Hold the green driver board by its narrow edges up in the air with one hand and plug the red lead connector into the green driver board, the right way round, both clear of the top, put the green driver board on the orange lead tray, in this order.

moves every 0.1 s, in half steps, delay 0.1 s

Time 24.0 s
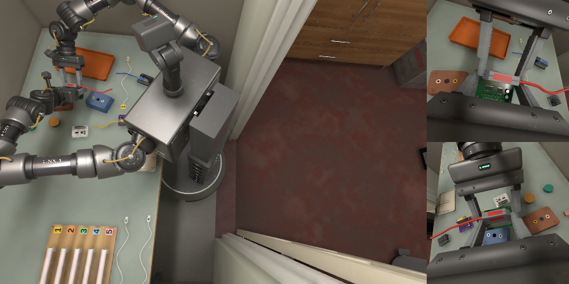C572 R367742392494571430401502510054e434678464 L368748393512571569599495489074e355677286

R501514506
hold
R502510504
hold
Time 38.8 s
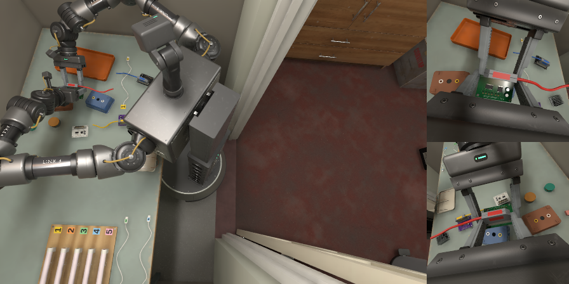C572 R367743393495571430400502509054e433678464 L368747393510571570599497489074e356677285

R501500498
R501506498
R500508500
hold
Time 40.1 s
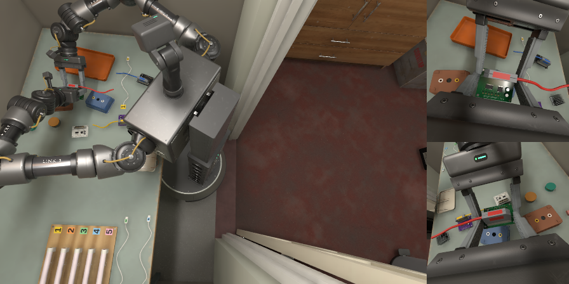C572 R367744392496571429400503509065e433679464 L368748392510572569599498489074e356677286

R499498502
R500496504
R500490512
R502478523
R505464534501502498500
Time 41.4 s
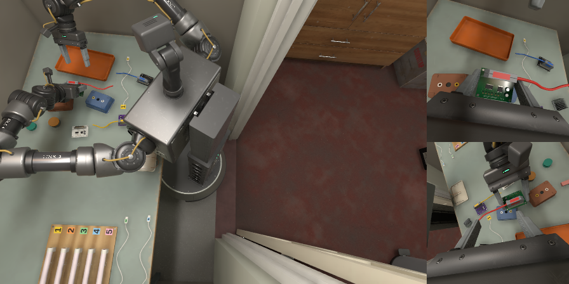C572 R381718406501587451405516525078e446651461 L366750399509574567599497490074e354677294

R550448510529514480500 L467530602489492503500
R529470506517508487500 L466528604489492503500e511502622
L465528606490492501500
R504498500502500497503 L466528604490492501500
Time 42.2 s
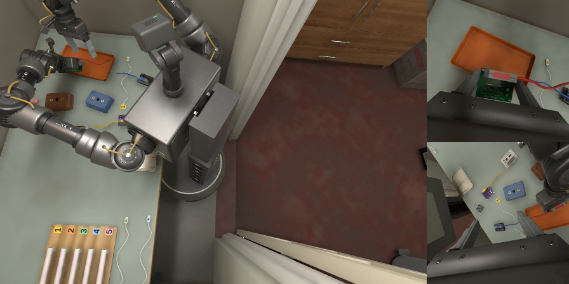C572 R392707408511595470411522539081e452637448 L353761437503583556600497499074e360681339

L472538579492494502500
L480542558493496503500
L488546535496496502500
L492542516
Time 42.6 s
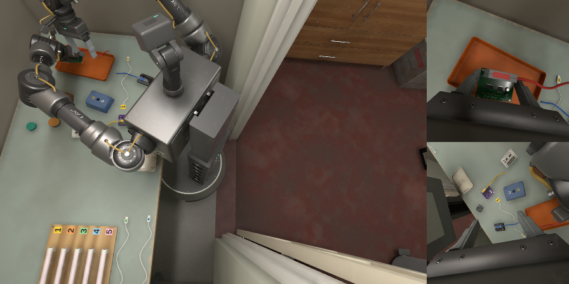C572 R392707408511595470411522539081e452637448 L348768453500586551600498503074e369690359

L495532504
L497518501
hold
hold
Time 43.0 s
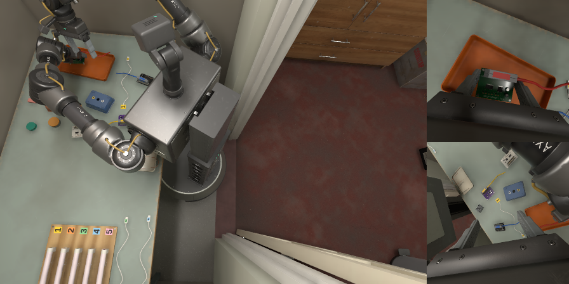C572 R392707408511595470411522539081e452637448 L347775455499586550600498505074e372695363

hold
L501506498
L501514498
L503528499
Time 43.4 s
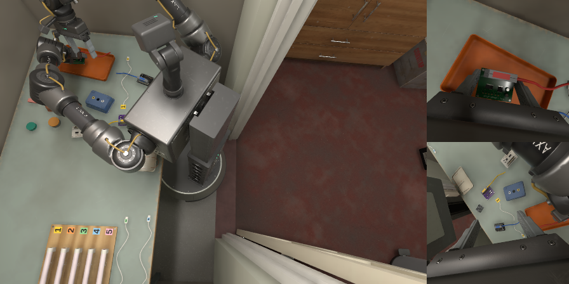C572 R392707408511595470411522539081e452637448 L348776455499586550600498505074e371696363

L504536500499500502500
L504538500
L506534499
L503526499
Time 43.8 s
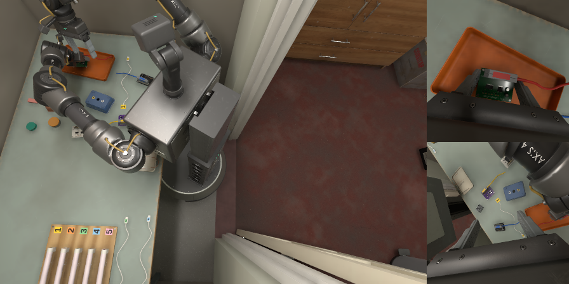C572 R392707408511595470411522539081e452637448 L348783455499587550600499505074e372701364

L503520499
L500512500
L500506500
L500502500
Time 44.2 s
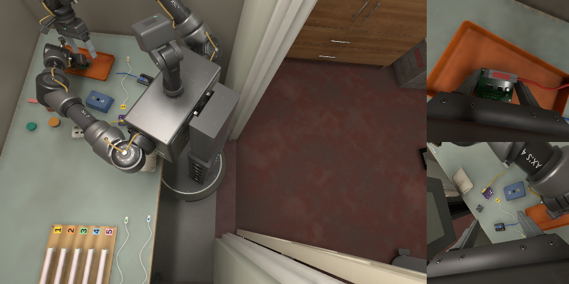C572 R392707408511595470411522539081e452637448 L348786455499587550600499504074e372703364

hold
hold
L500500500500502500516
hold
L500500500500500500500
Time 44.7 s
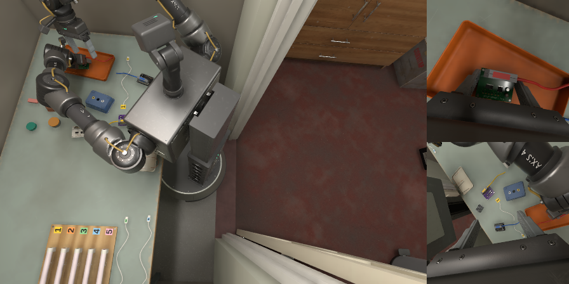C572 R392707408511595470411522539081e452637448 L348786455499587550600499504074e372703364

hold
hold
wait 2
L499498497
L500490493
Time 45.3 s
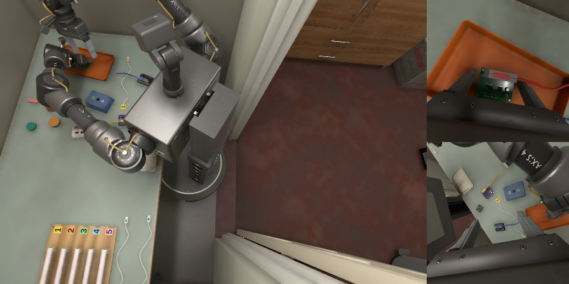C572 R392707408511595470411522539081e452637448 L348786455499587550600499504090e372703364

L501476487
L501458479
L502442471
L500426469
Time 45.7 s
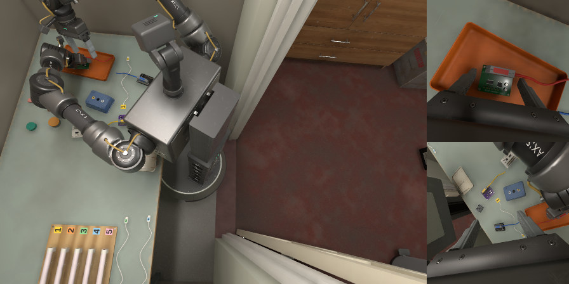C572 R392707408511595470411522539081e452637448 L349779451498586550600499504090e369696360

L501414472
L503406480
L502402485
L502416489e506436483
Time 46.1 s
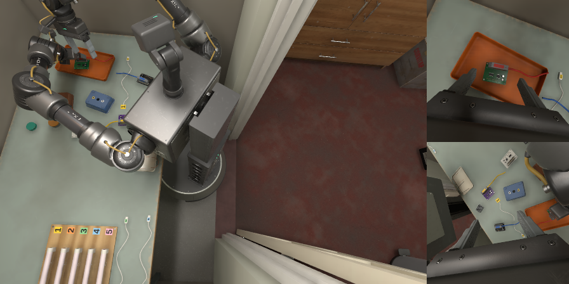C572 R392707408511595470411522539081e452637448 L349764447498586550600499504090e367687354

L501436494
L500464496
hold
L498496499
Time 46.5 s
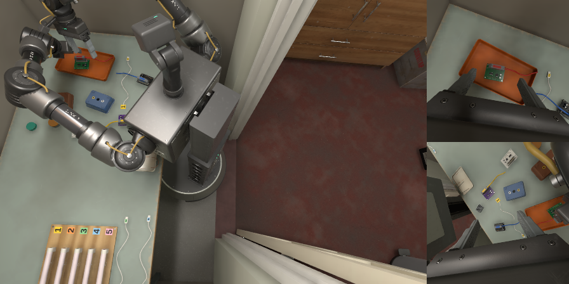C572 R392707408511595470411522539081e452637448 L349753446499587550600499504090e368677352

hold
hold
hold
hold
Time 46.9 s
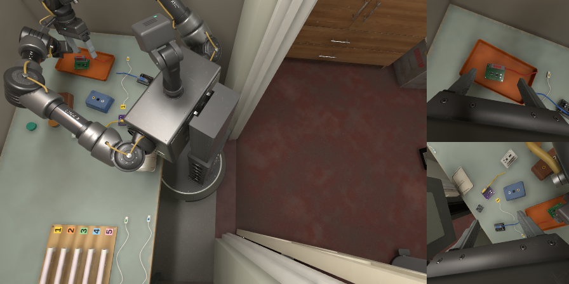C572 R392707408511595470411522539081e452637448 L349753446499587550600499504090e368677352

hold
hold
hold
hold
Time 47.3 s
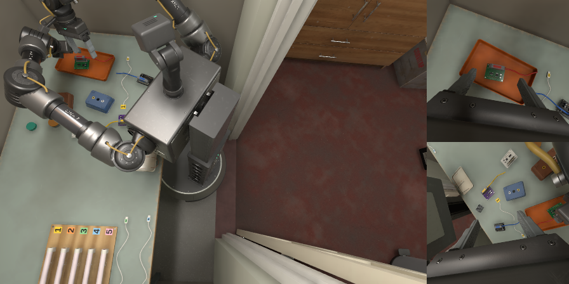C572 R392707408511595470411522539081e452637448 L349753446499587550600499504090e368677352

hold
hold
hold
hold
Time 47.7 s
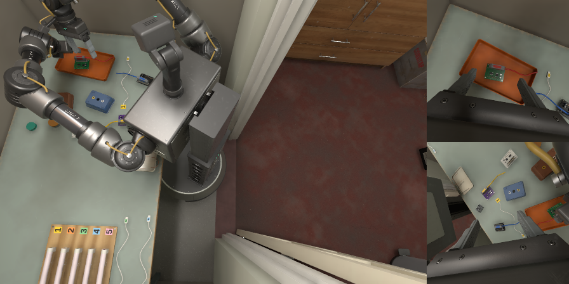C572 R392707408511595470411522539081e452637448 L349753446499587550600499504090e368677352

done
